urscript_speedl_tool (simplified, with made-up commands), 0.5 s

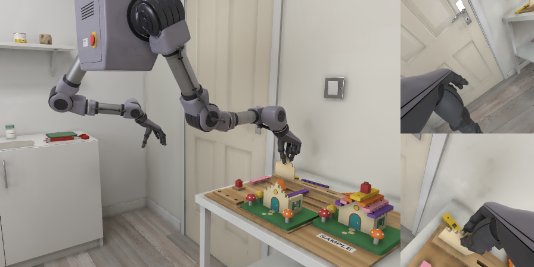R 361 342 1237, 0 100 0, 81 0 58, 2, tips 14 38 124, 21 55 126, 5 55 125, -11 40 62, -27 38 56. L -233 345 1524, -1 100 1, -81 0 -59, 96, tips 15 12 123, 26 -105 124, 5 -106 125, -16 -106 122, -40 -102 103. Base. Camera 1237, 0 18 98, 100 -1 0

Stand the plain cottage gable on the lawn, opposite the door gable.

right: speedl(in_tool([0.000, 0.000, -0.007, 0.00, 0.00, 0.00]), a=5)
right: rq_move(255)
right: set_thumb([0.000, 0.000, 0.000])
right: set_index([0.000, 0.001, -0.002])
right: set_middle([0.000, 0.000, 0.000])
right: set_ring([0.000, 0.002, -0.008])
right: set_little([0.000, 0.002, -0.006])
left: speedl(in_tool([0.000, 0.000, 0.000, 0.00, 0.00, 0.00]), a=5)
left: rq_move(0)
left: set_thumb([0.000, 0.000, 0.000])
left: set_index([0.000, 0.000, 0.000])
left: set_middle([0.000, 0.000, 0.000])
left: set_ring([0.000, 0.000, 0.000])
left: set_little([0.000, 0.000, 0.000])
set_base([0.000, 0.000, 0.000])
